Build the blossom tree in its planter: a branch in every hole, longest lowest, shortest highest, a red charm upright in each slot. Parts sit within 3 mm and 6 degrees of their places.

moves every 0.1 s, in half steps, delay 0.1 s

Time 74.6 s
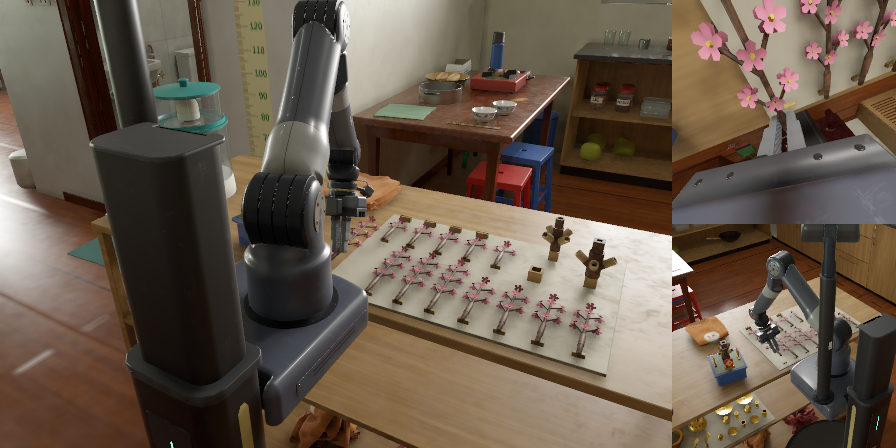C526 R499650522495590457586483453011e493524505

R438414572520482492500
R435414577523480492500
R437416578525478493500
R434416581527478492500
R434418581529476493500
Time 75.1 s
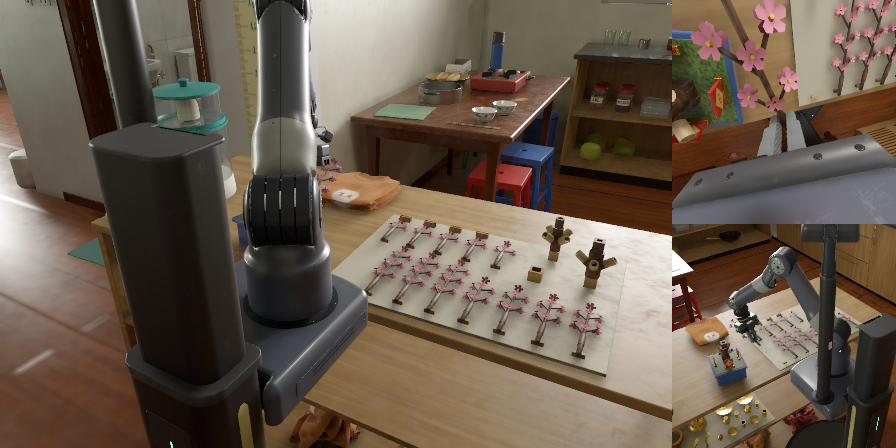C526 R482626544508597475592483465011e478513494

R431424581531476494500
R427430588531476494500
R422448592529476496500
R417466596530476499500
R418492594526478501500
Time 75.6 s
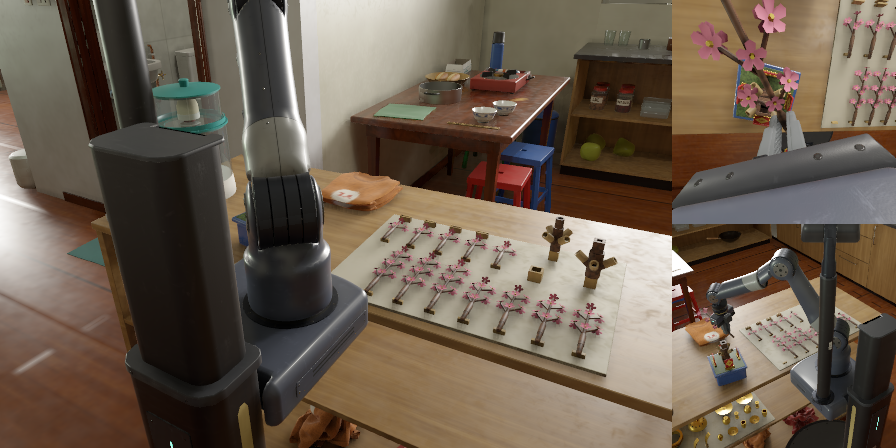C526 R461607568516598506597485482011e468512490

R429516582522482500500
R447528563514488500500
R468526536509494501500
R488514514
R499504502
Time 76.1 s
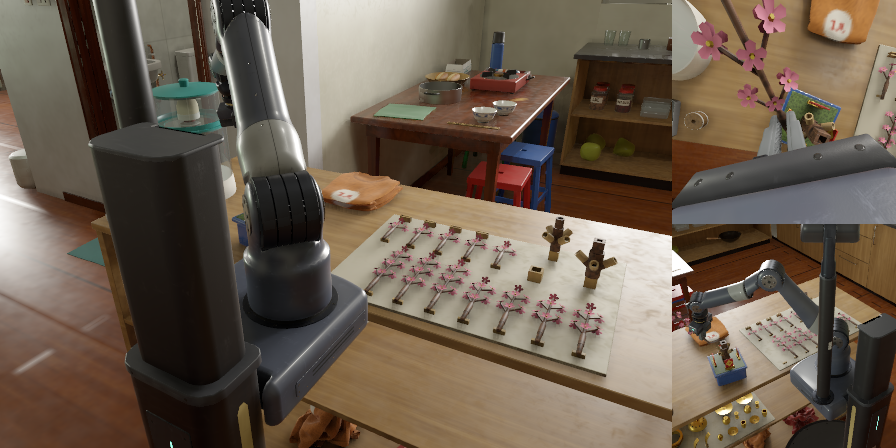C526 R444610588515596524599487494011e460520499

hold
hold
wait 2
R504498498
hold
R502498497
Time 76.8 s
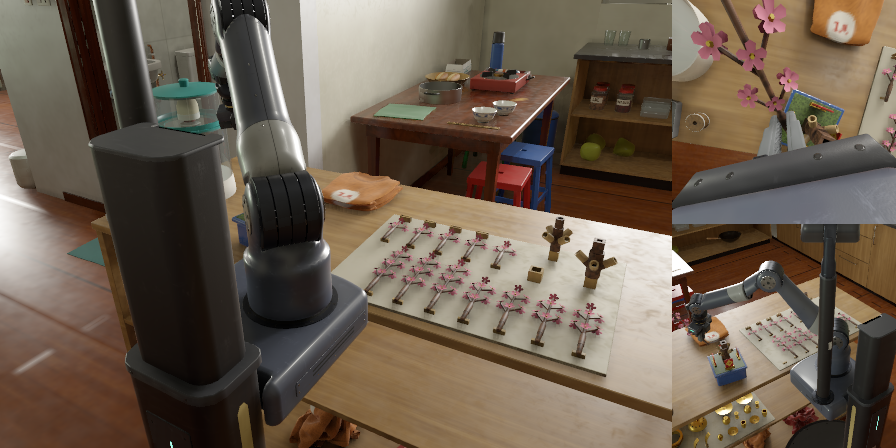C526 R444611588514596525599487494011e460521500

hold
hold
R516510499
R532522503
R544532506
R547536506
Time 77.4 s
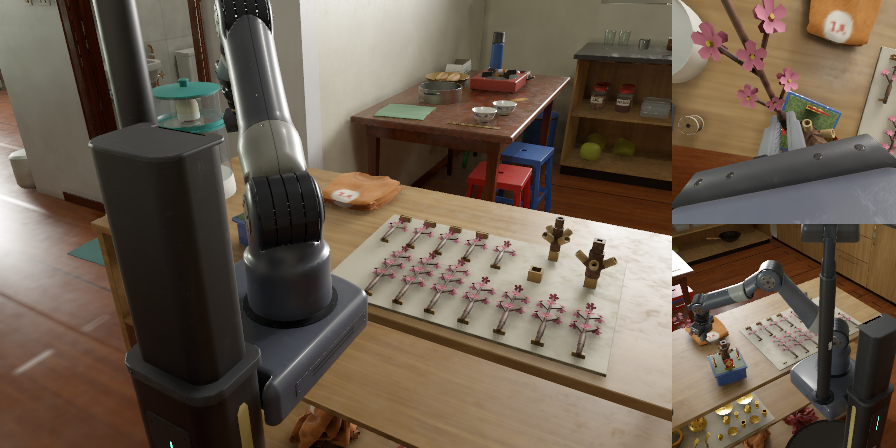C526 R449614589514596524599487494011e461521500

R543534505
R535526502
R519516496
R505510489
R500508486
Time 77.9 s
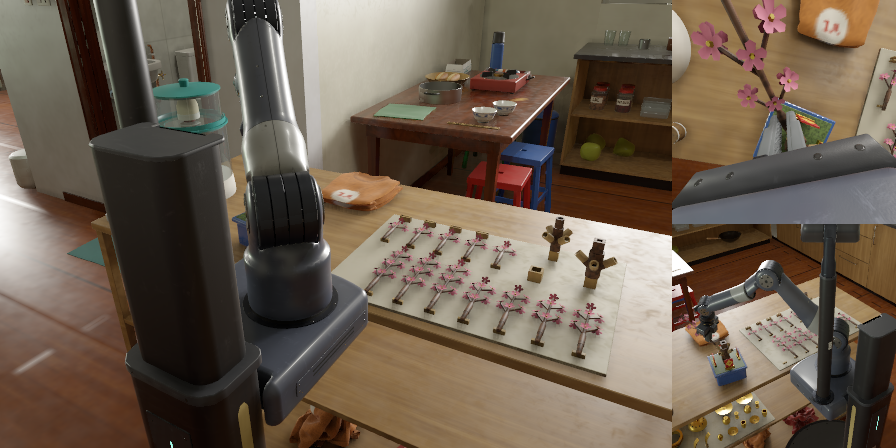C526 R457622590514596524599487494011e465523503

R502506487
R502506487
R502506487
hold
R501500496
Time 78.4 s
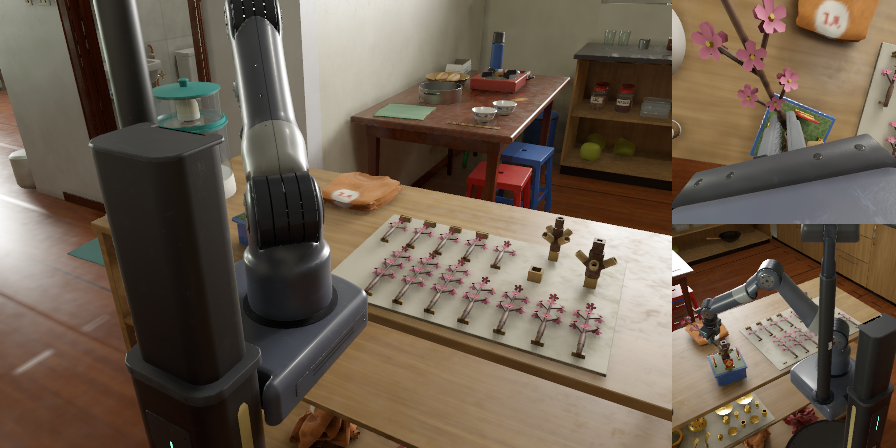C526 R457625587514596525599487494011e465522502

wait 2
R501504491
R501510484
R503512482
R501510484
hold
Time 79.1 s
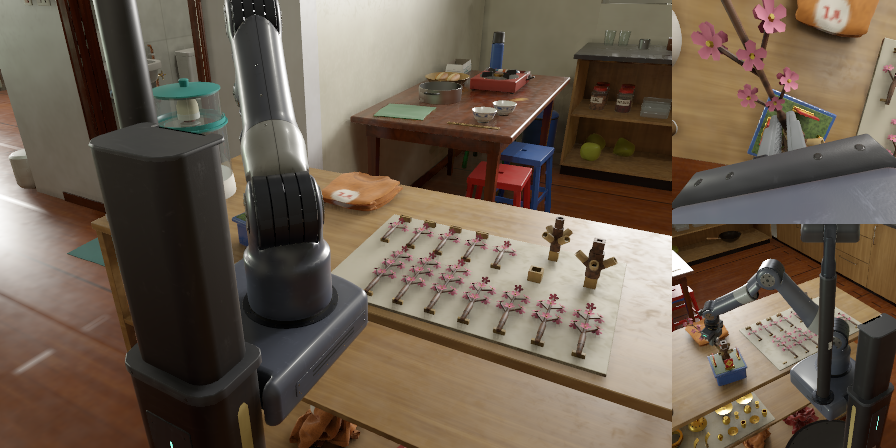C526 R457627584514596525599487494011e465521502

R502500494
hold
hold
R501498498500500500500
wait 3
R501498498500500500514
hold
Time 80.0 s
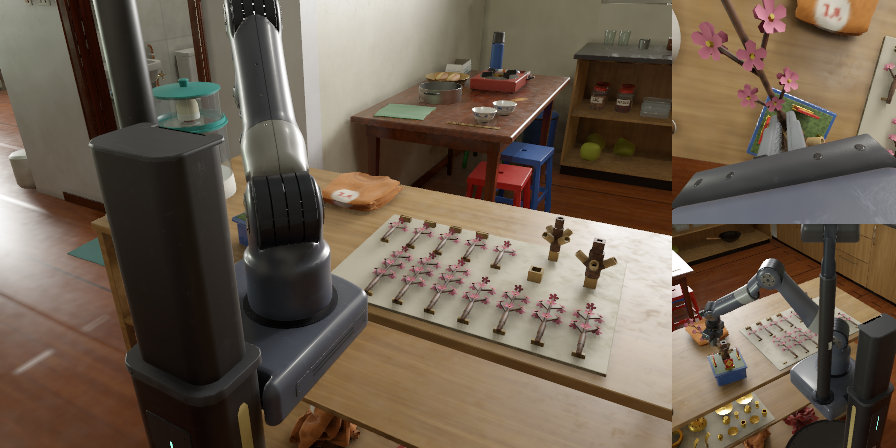C526 R457627584514596525599487494011e465521501

hold
hold
hold
hold
R497480491
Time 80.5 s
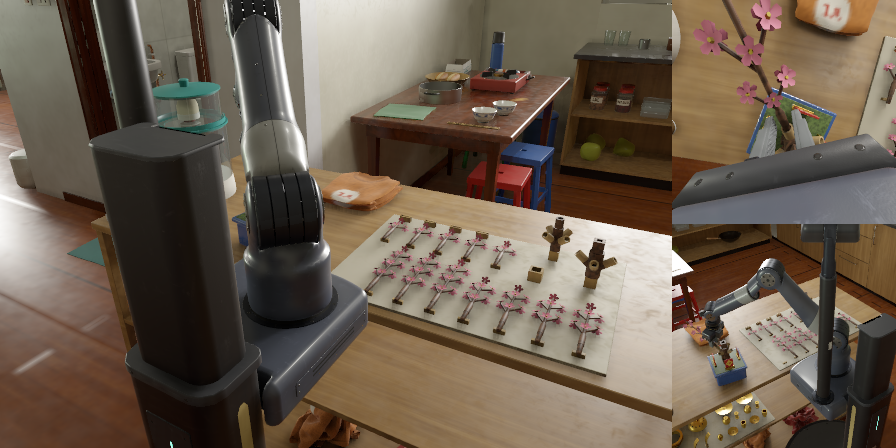C526 R457627584514596525599487494025e465521502

R497462483
R498450479500506500500
R505450475497514501500
R527456461495536504500
R550468449494560505500
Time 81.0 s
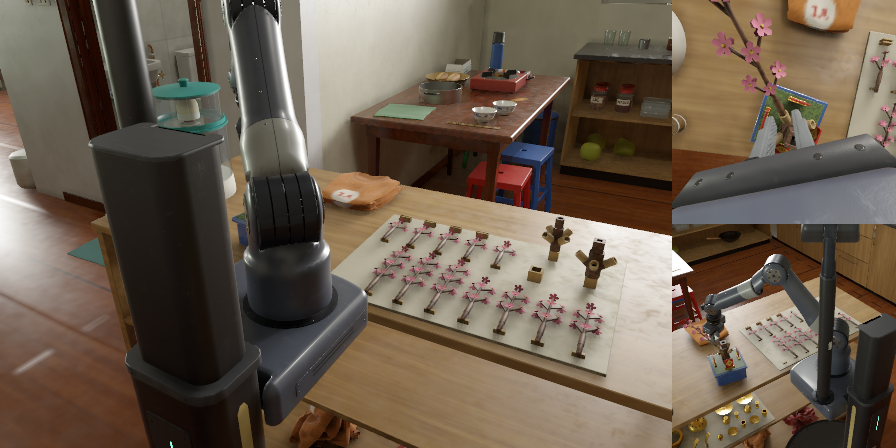C526 R458616579516596523598488486025e465516496

R554478447494574508500
R547490450496580509500
R538498458496580509500
R533504462496582509500
R530506467499582512500
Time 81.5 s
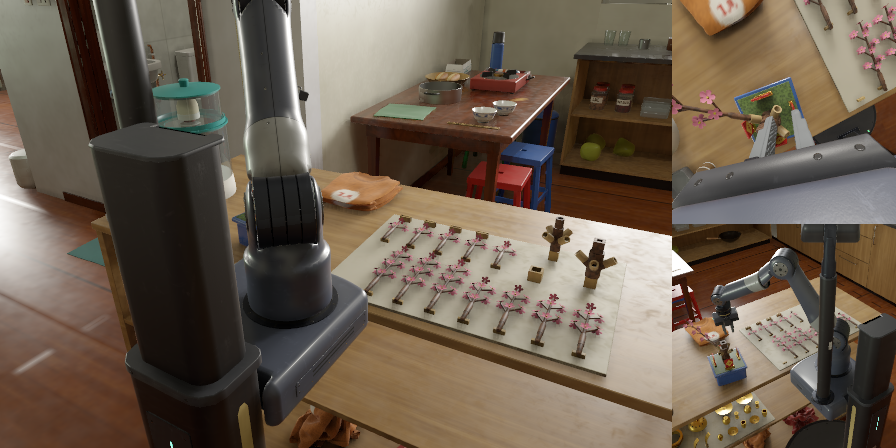C526 R469613567518598508571492430025e471511490

R529506469502582511500
R526508469502580511500
R525510471503582509500
R525510474504582508500
R525510474507582507500
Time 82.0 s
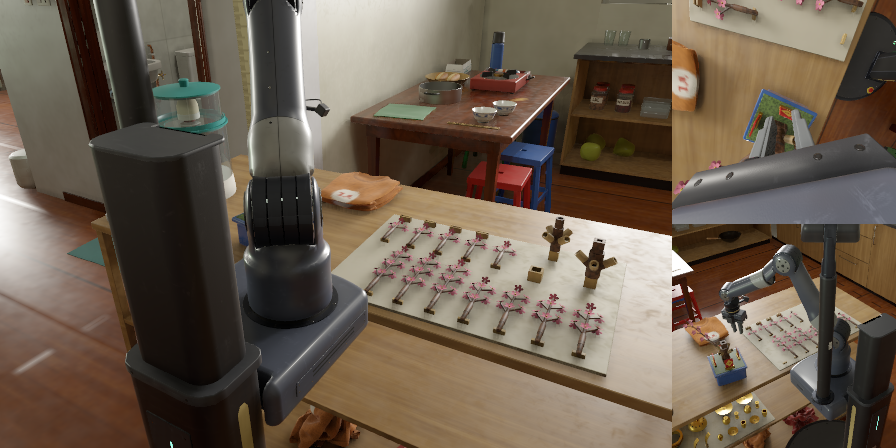C526 R477616558509600498492498400025e476510489

R525512474510582507500
R524512475508582506500
R525510478509580504500
R526512477510580502500
R526512477510582500500
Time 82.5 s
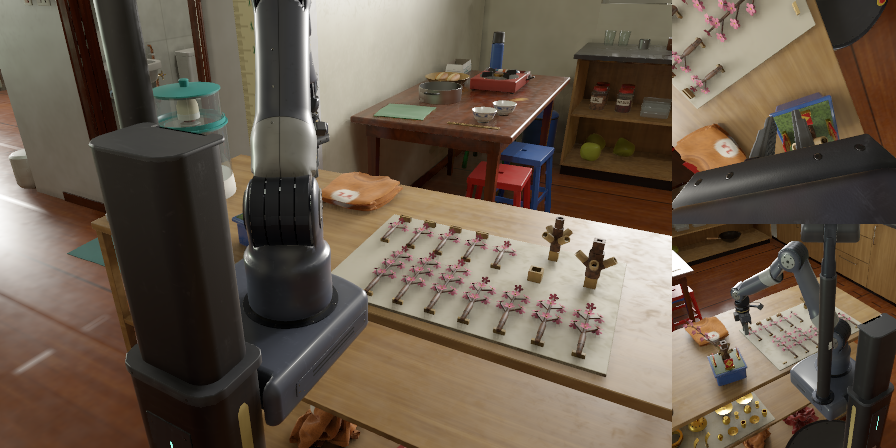C526 R484619552504600502424504435025e480507485

R528512478510582500500
R528512478509582497500
R526512477508582496500
R526512477508580496500
R527514475507582493500
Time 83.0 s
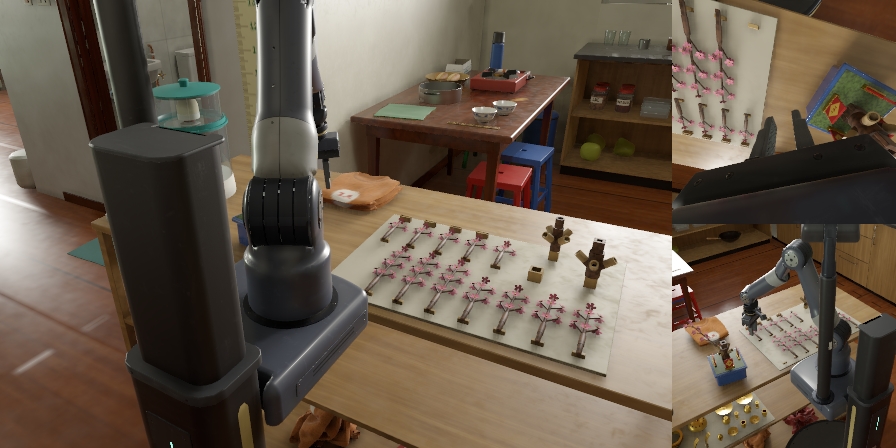C526 R491623546510599506401510508025e482505481

R527514475506582492500
R527514475504582491500
R528514473502582490500
R528514471501582491500
R529516469500584490500
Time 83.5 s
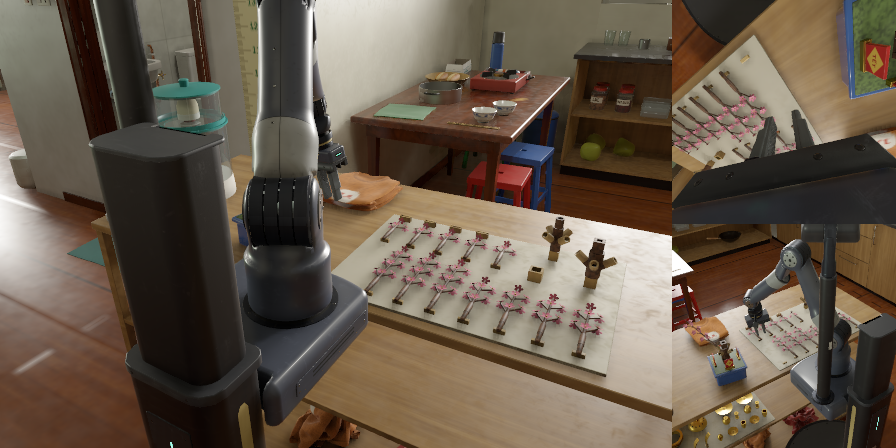C526 R498627540521598499431515571025e482506483

R529516469498584489500
R526516469497582491500
R524516468496582492500
R524518468494580491500
R524518468493582493500
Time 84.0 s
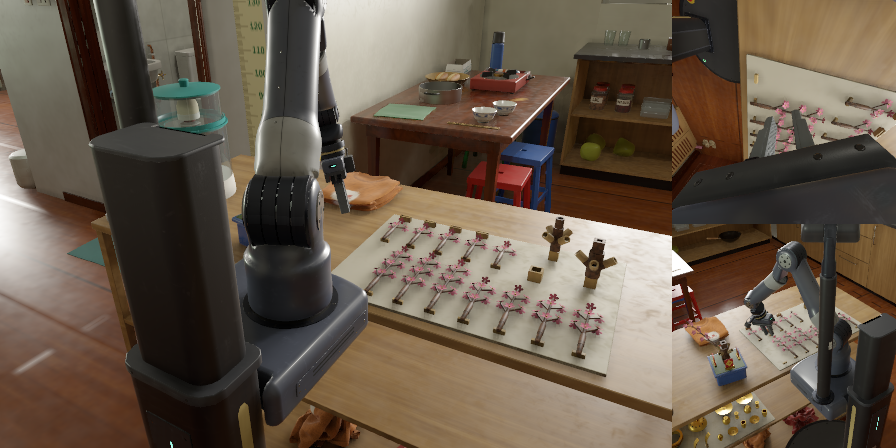C526 R506632531521595477511521597025e485510489

R523520467492582494500
R523520467492582494500
R523520467491580496500
R524522468491580499500
R524524468490582500500
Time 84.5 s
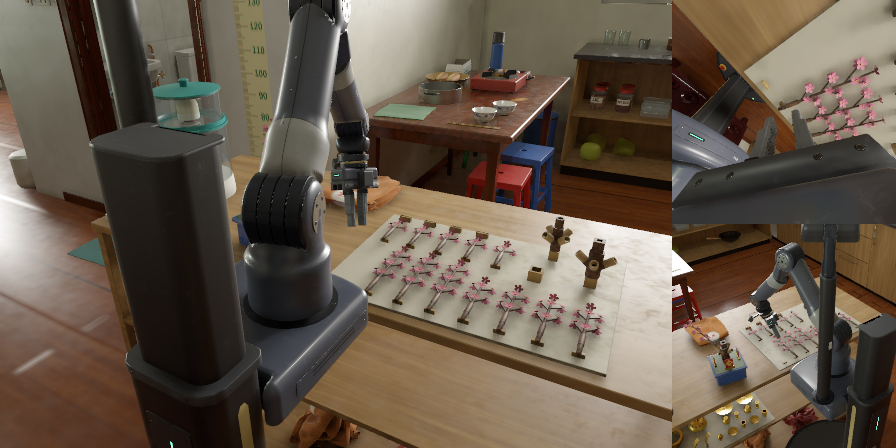C526 R512638522500592460577525558025e495516495

R524524468492580502500
R526528467491582503500
R527530468491580503500
R529530469492576504500
R529530469494568505500
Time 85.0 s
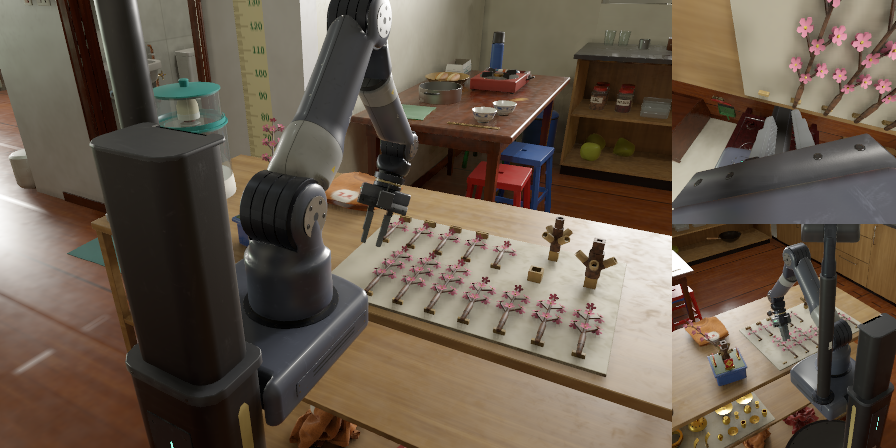C526 R519646514467588464594529485025e512522496

R524526475497552505500
R519518484498534503500
R508510491499516502500
hold
hold
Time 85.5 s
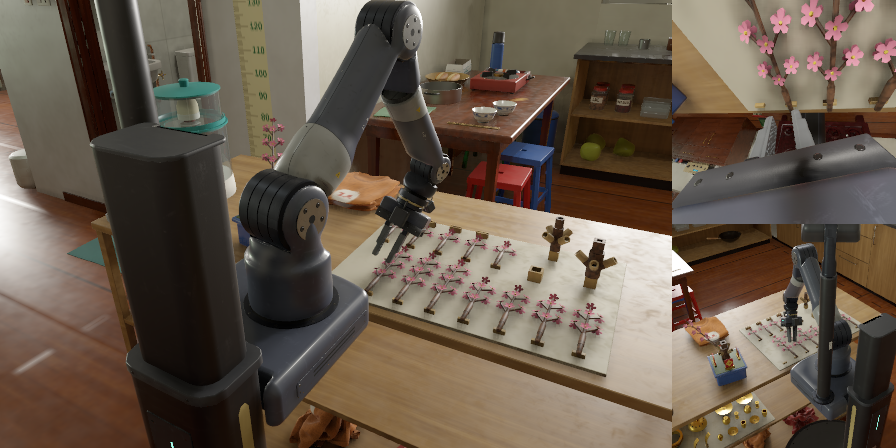C526 R524651509453585476582531452025e524527492

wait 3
R498498499
hold
hold
R498500499
hold
hold
R493514495
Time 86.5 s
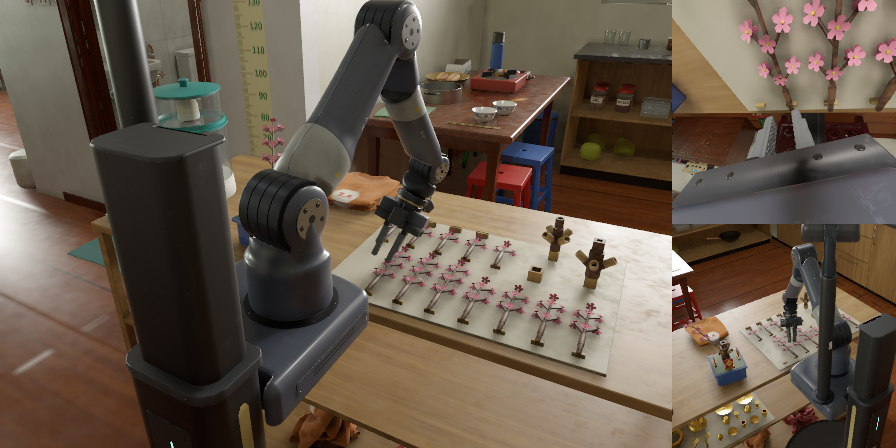C526 R523651509454585476582531452025e524527492

R487530491
R482540490
R484542491
R490536493
R496530495
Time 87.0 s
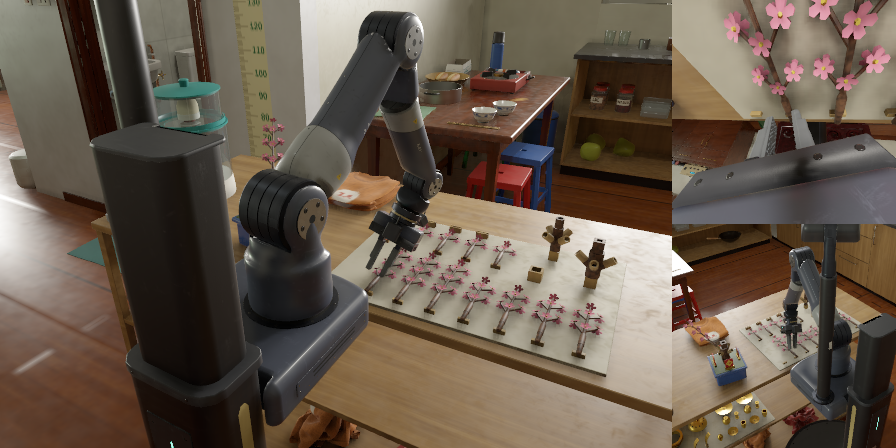C526 R520660507453585476582531452025e526531496

R499528497
R498522499
R498512499498500499500
hold
hold
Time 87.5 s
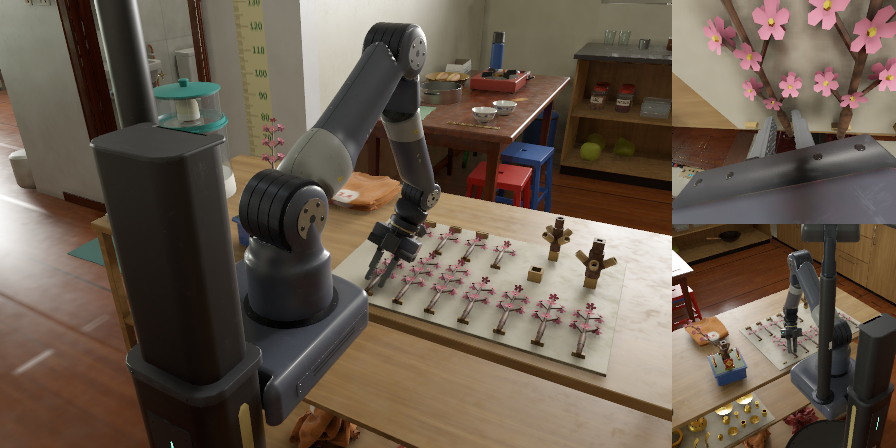C526 R519666507454585475582531452025e528536499

R501498498502500501475
hold
hold
hold
hold
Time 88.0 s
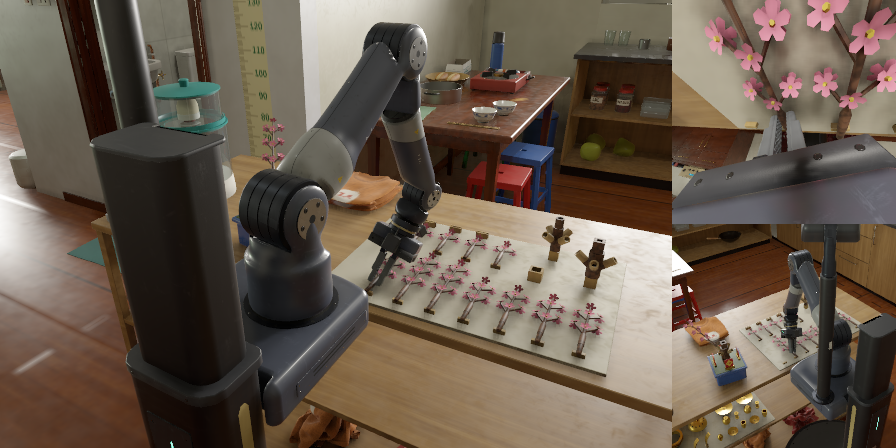C526 R519666507453585476582531452010e528536499

hold
R498480499
R498460499
R488446506501494498500
R473440515504486498500
R453428529507476497500
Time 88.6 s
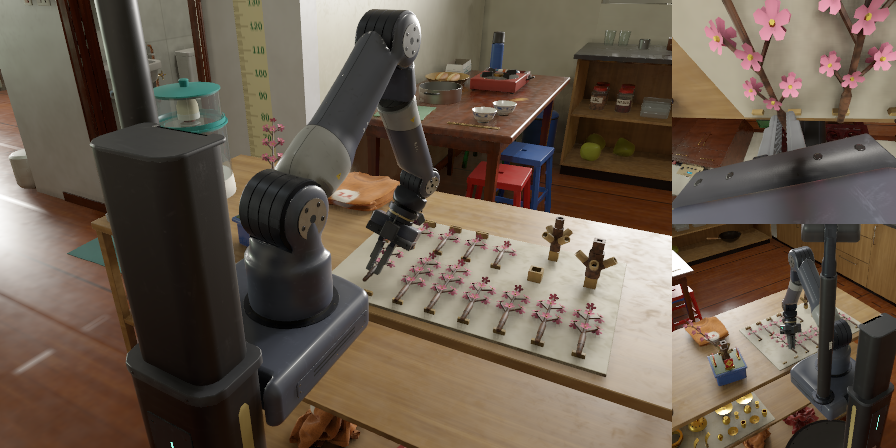C526 R518657508455586475584531455010e524531496

R438420540509468497500
R428418548515452496500
R423420551519440496500
R422424553523432499500
R425428553525426503500
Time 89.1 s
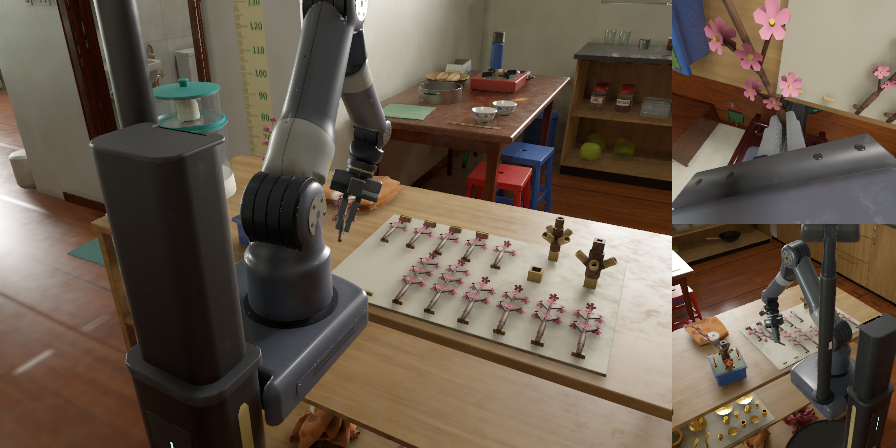C526 R500636521471591471595530500010e501515492

R426432551524426507500
R426436551523424509500
R426440551523424513500
R425440553520424516500
R421442555518424520500
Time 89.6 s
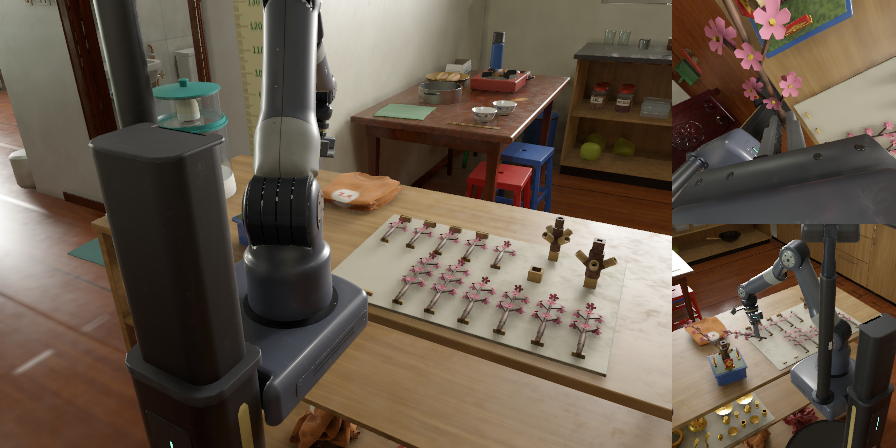C526 R479618536484596476566529569010e484508485

R415448556517424521500
R410456557513426524500
R406464559508430523500
R407478560505438521500
R415492553502450518500
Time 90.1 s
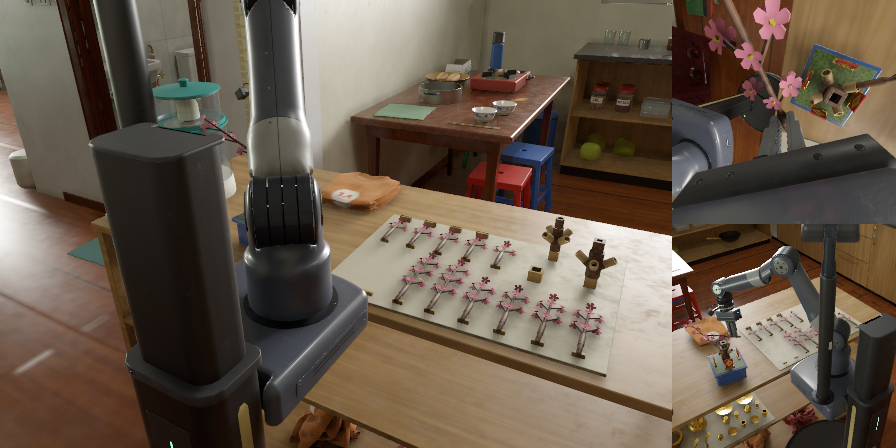C526 R454606553482595475499526597010e474511490

R436502541501466513500
R461506524500482507500
R482504509
R496502502502500501500
hold
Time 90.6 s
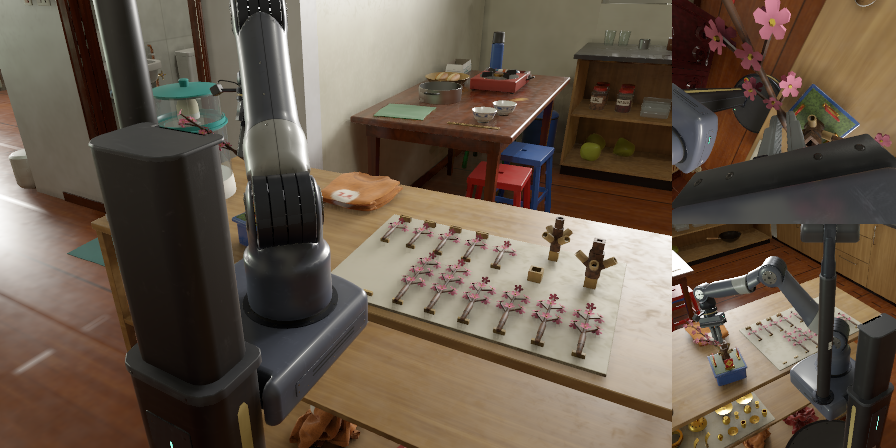C526 R441606561480593470475525594010e468520501

R502498497
R501500498
R497514505
R491530513
R486544520
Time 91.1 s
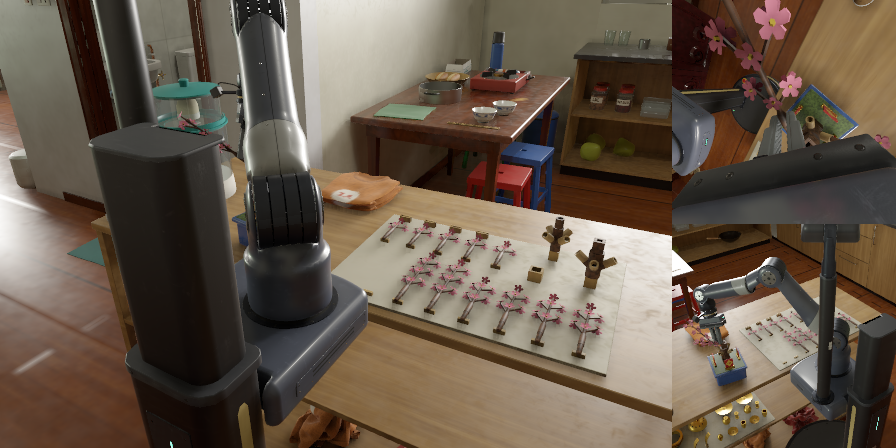C526 R441609562480593471476524594010e467521502

R484552523500502500500
R485544521
R489534516500500500500
R500522507
R509514501
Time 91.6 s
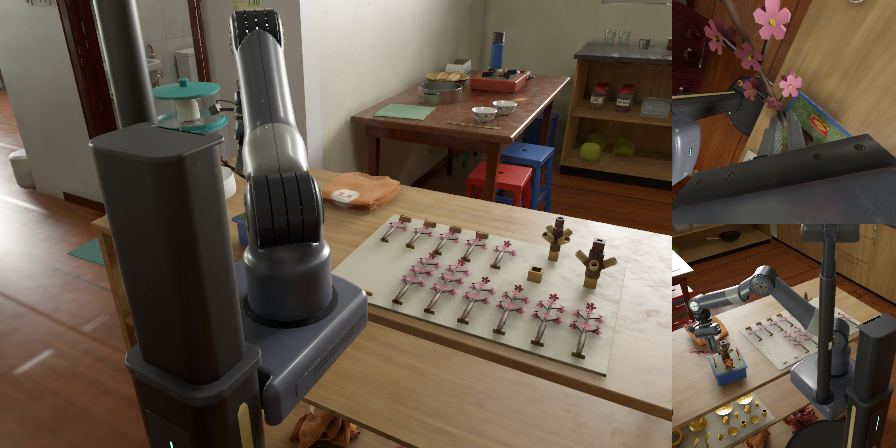C526 R437621568480593470476525594010e465530509

R513508499
R511508498
R512508496
R512506496
R508502498
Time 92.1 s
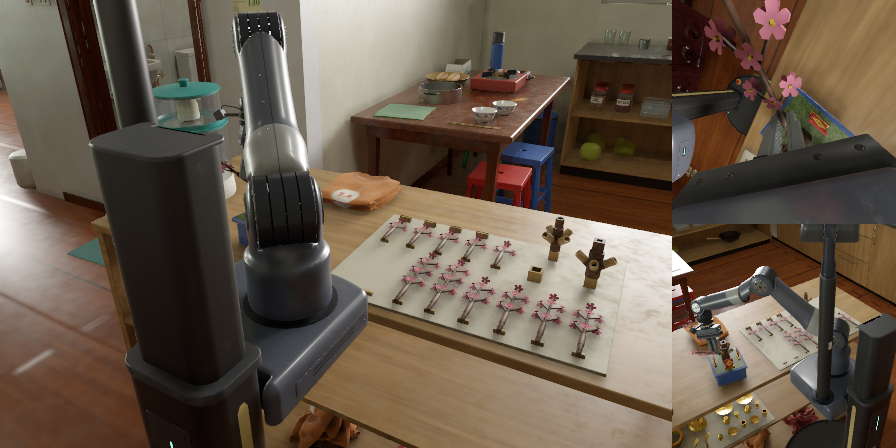C526 R440624568480593470476525594010e466531510

hold
hold
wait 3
R502496497
hold
hold
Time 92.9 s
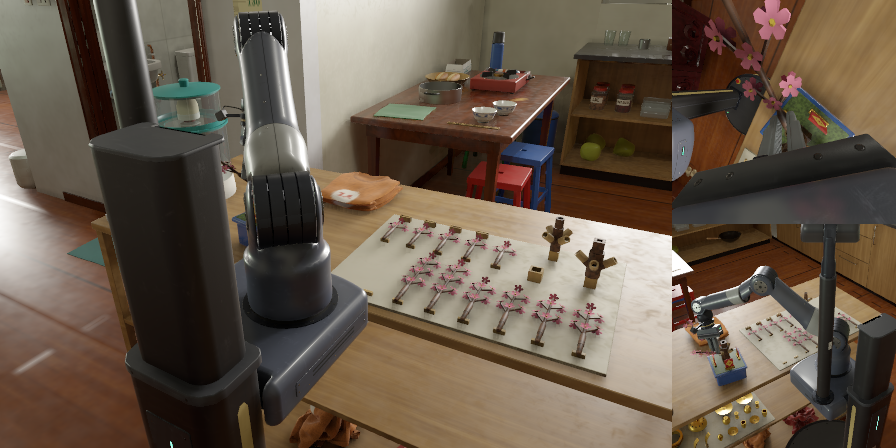C526 R441624568480593470476525594010e466531511

hold
R508506498
R516512499
R517512497
R514508497
R508504498
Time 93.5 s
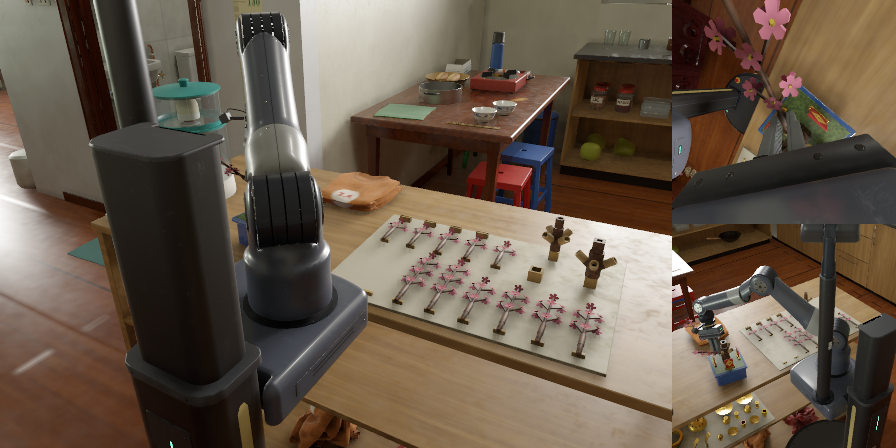C526 R443626568480593470476525594010e467531511

hold
hold
hold
R501498498500500500500
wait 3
R501498498500500500515
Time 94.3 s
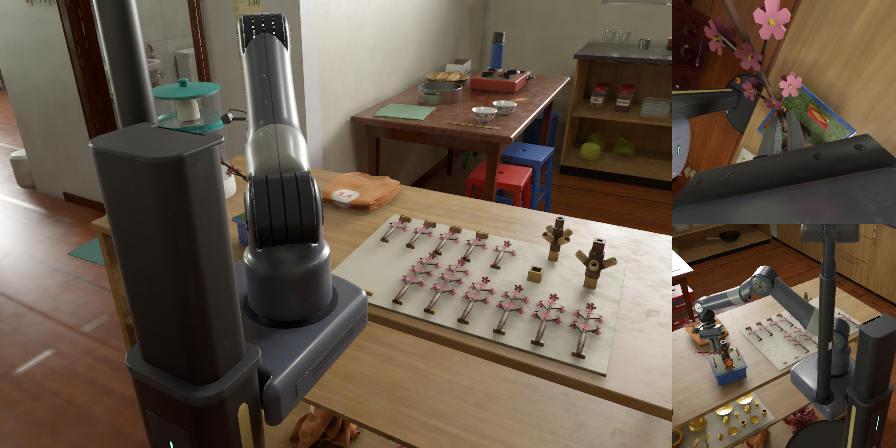C526 R444626568479593470476525594010e468532511

hold
hold
hold
hold
hold
R508482503
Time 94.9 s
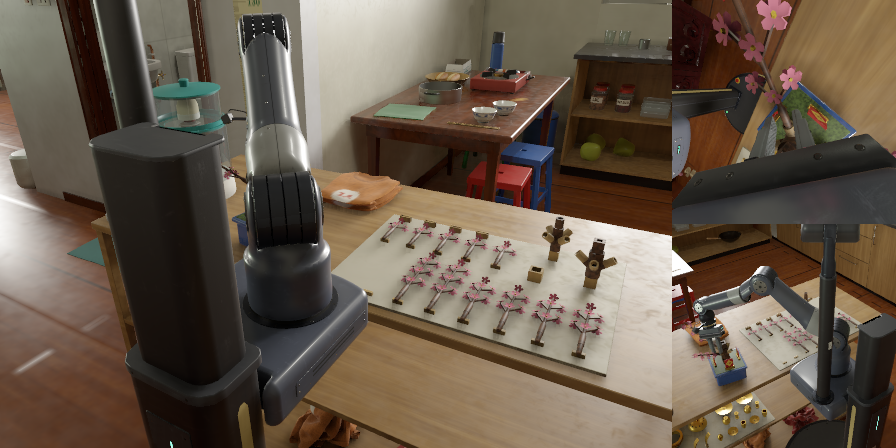C526 R444626568479593470476525594025e468532512

R513462509
R515448510501502498500
R519446504499506497500
R541454480500522493500
R567470456502540487500
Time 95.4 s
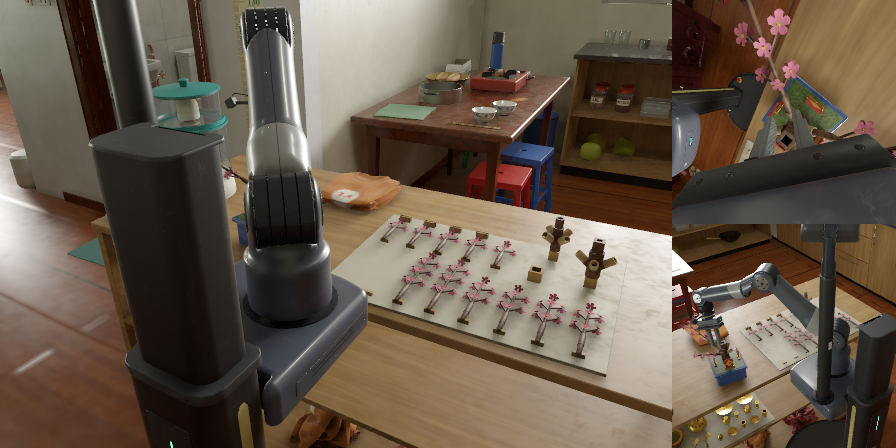C526 R448615570480593471481526595025e469529510

R586492438501554484500
R596512428499562480500
R601522424496564478500
R602526422493566478500
R601528424492564480500
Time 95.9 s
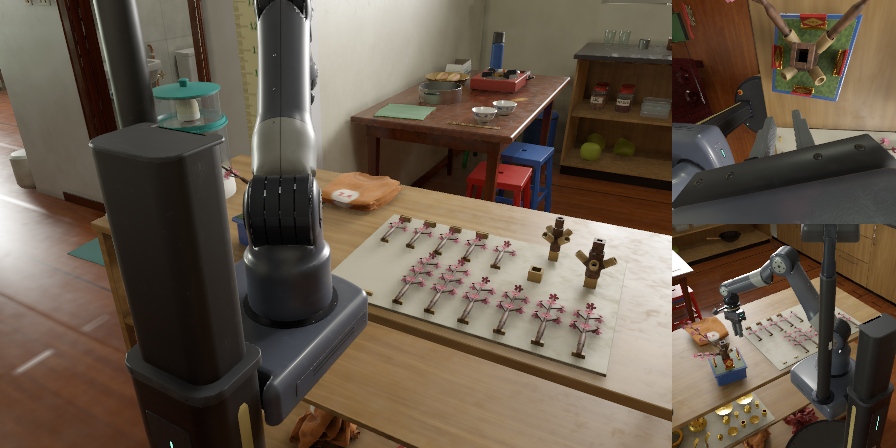C526 R473617552483597480538525589025e480513494

R602530422489566480500
R600530423487564484500
R600530423484564484500
R600532423481564485500
R600534423482564487500
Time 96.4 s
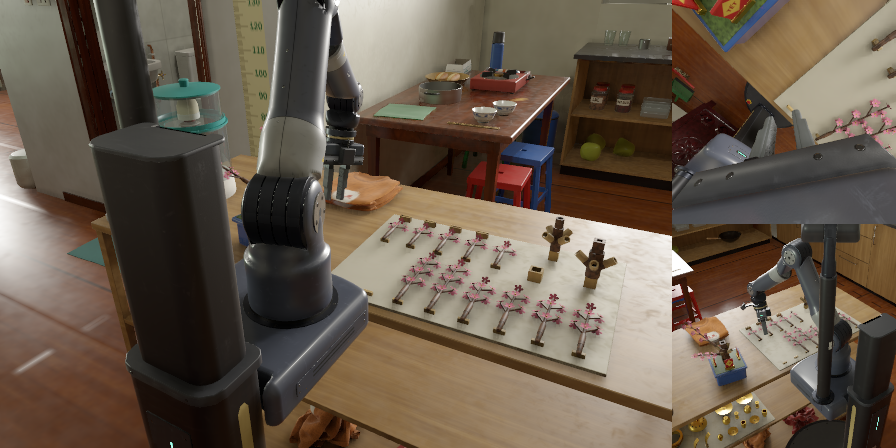C526 R500625531487597478586523546025e491509486

R597538423480564491500
R594542424477564494500
R590548426478562497500
R588552429480560498500
R580560436481556499500
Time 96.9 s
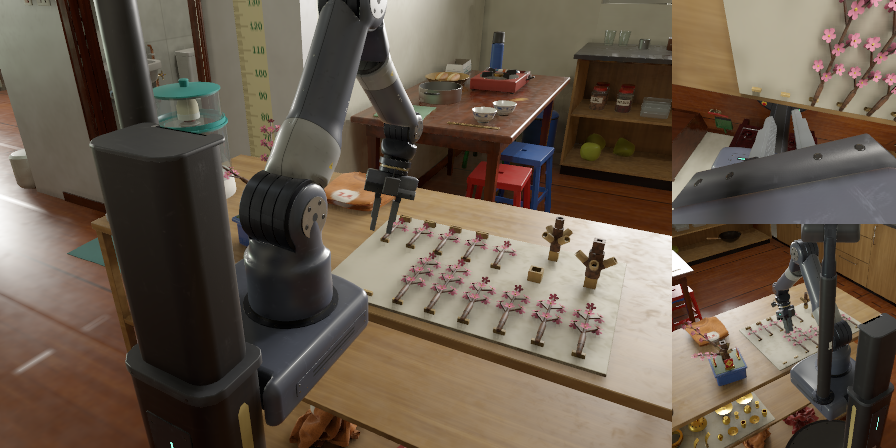C526 R526637510476592470597520483025e509513486

R565562448484548501500
R544556465489534502500
R524540483494518501500
R510522492
hold
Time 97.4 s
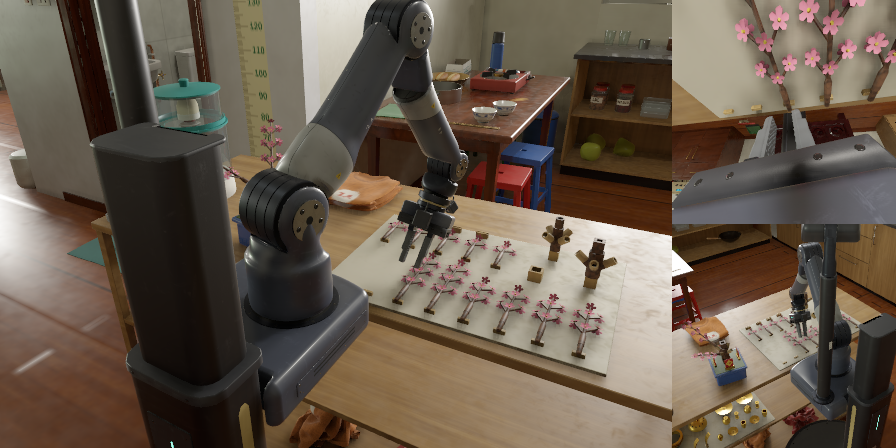C526 R539651500464588470585518451025e528525487

hold
R498498499
hold
hold
R497500501
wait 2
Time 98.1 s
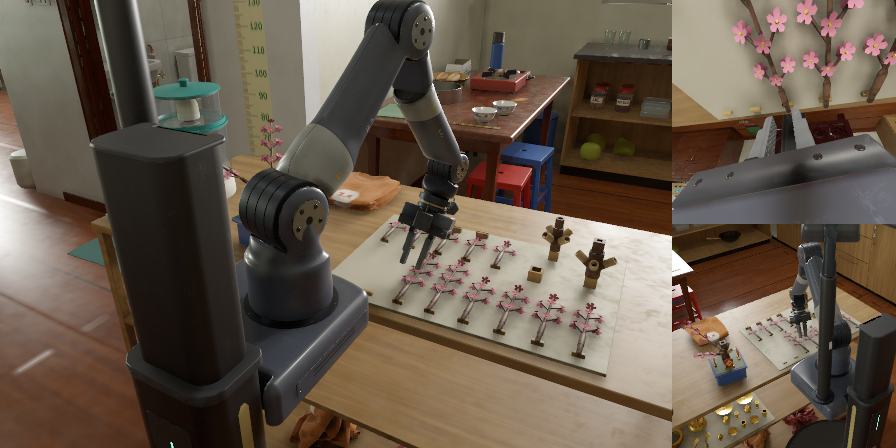C526 R539651500465589470585518451025e528526487

hold
R493516495498500499500
R490532490
R488542489499502502500
R488542489499502502500
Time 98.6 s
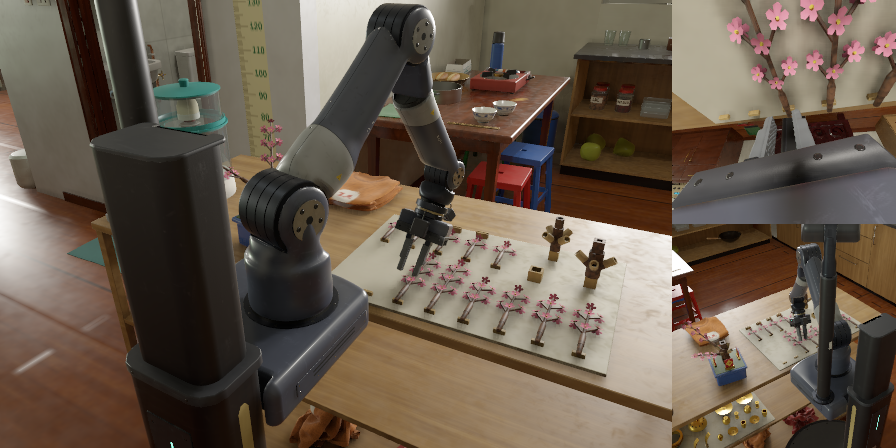C526 R537656499465588469585517451025e529528489

R490538493
R495532497
R498528499
R499522497
R499512497
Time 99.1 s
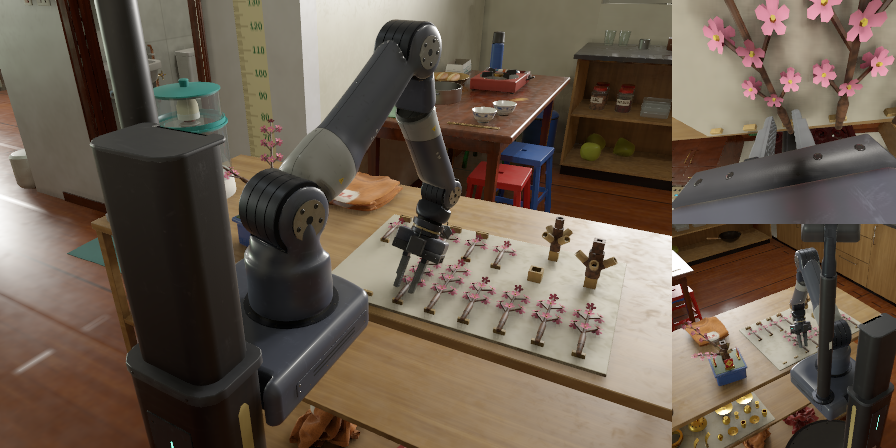C526 R535666498464588469585517450025e533535493

hold
R500500500
R500500500500500500475
hold
hold
hold
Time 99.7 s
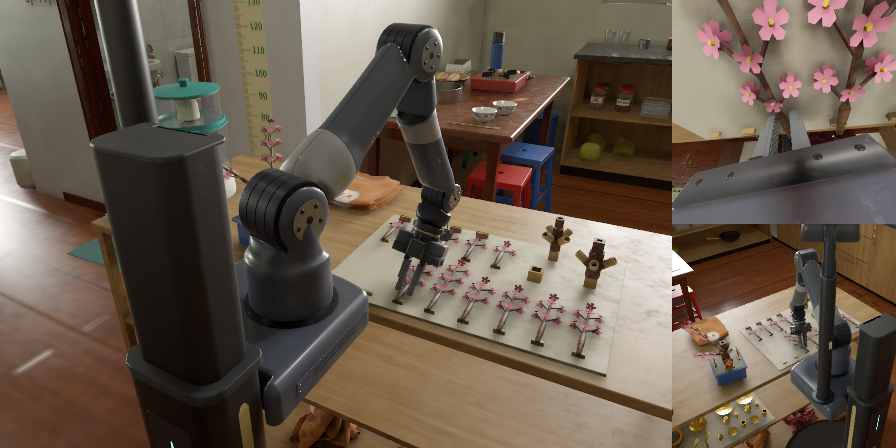C526 R535667498464588469585517450014e533536493

hold
hold
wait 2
R498478499
R497456501500498500500
R489444512501484498500
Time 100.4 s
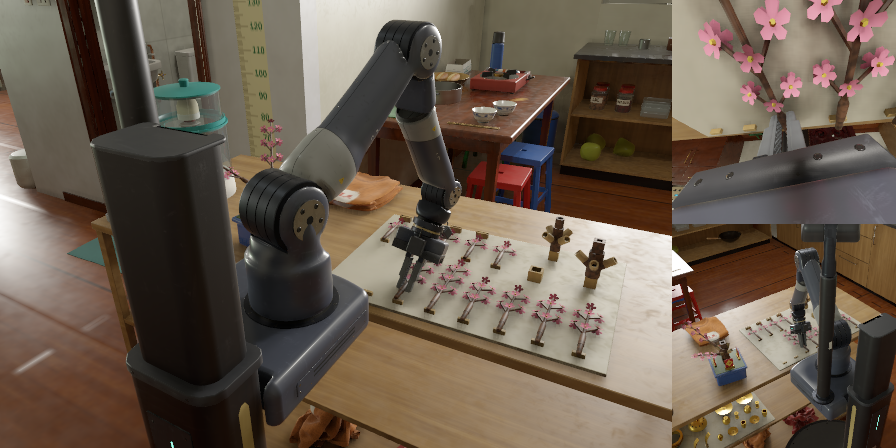C526 R535663498464588469585517450011e533535493

R477438526504464498500
R465430544508442498500
R459428552509428497500
R460438550510420500500
R468450543510418502500
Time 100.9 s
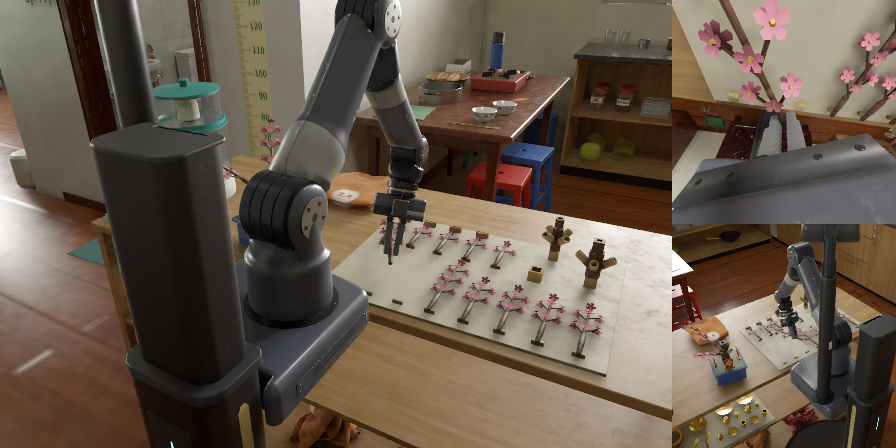C526 R528646508484591462599516497011e515522493

R473458539510418502500
R474462541512418504500
R475466539510420507500
R475466536508418506500
R475468536507418507500
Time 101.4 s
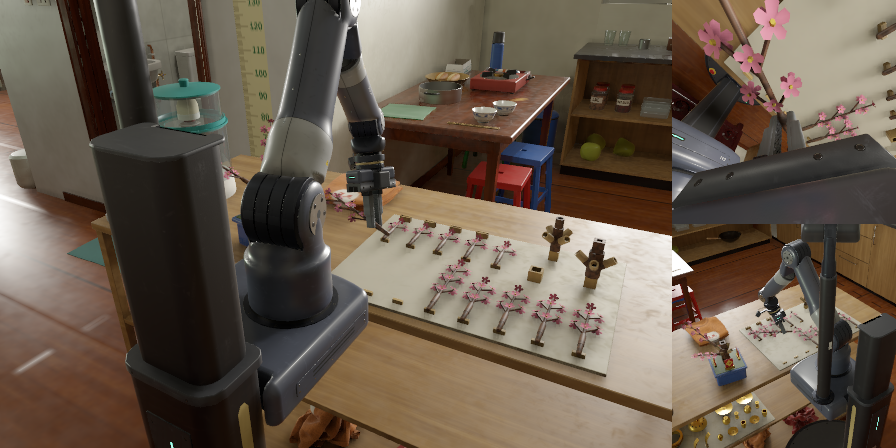C526 R520635520508594468570517569011e499513490

R475470536506418509500
R475472536505418511500
R475470536504418512500
R475472536502420511500
R473472535500418510500
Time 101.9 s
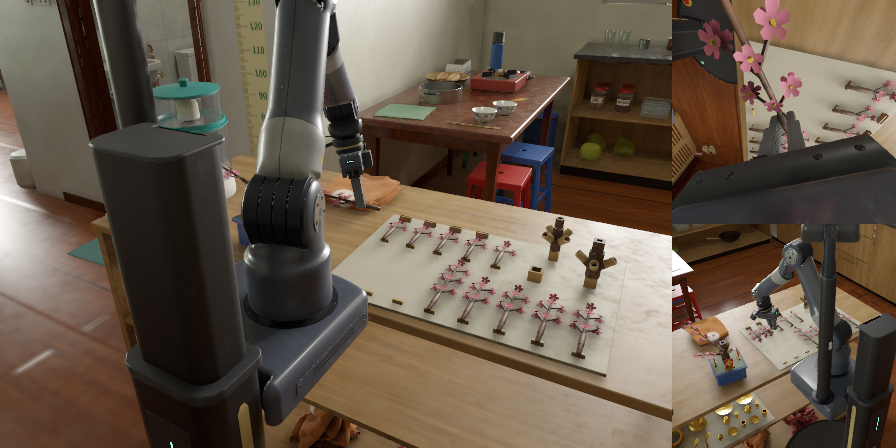C526 R513627531519597484498517599011e490508485

R473472532498418510500
R473472532495418511500
R473474532495418511500
R473474532494416508500
R473474532493418507500
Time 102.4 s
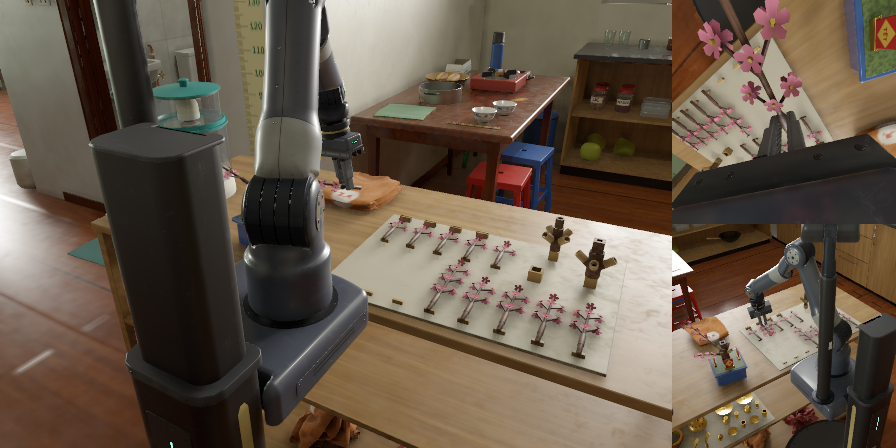C526 R505620540517598495427516567011e486505481

R473476532491418506500
R472476534491418503500
R472476534489418502500
R472478534489416502500
R472478534490418500500
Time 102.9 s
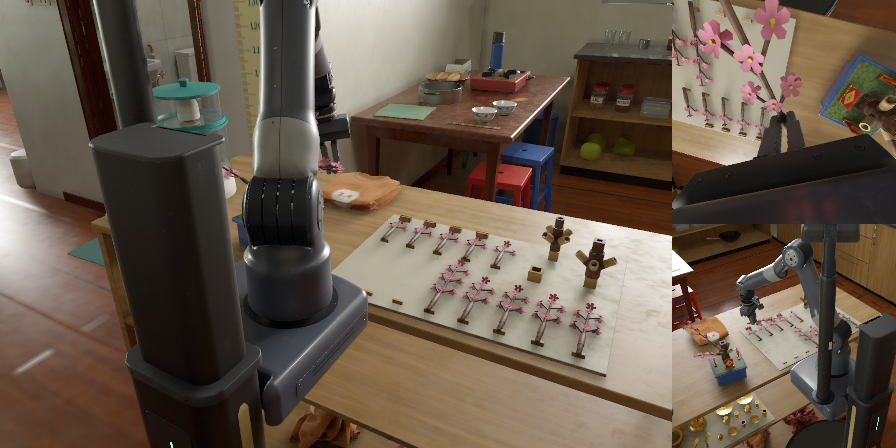C526 R498613550515599498401515494011e483506482

R469480537491418496500
R468482539492418494500
R467482540492418494500
R466482542493416493500
R464488545494418491500
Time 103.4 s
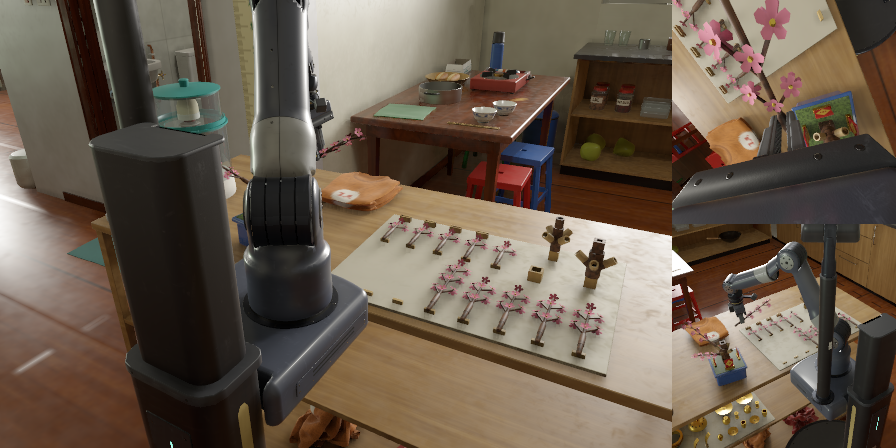C526 R489608561519598502436514425011e479508486

R460490550495418489500
R459496552497422491500
R459500552498430492500
R465504544500448493500
R476506532501466496500
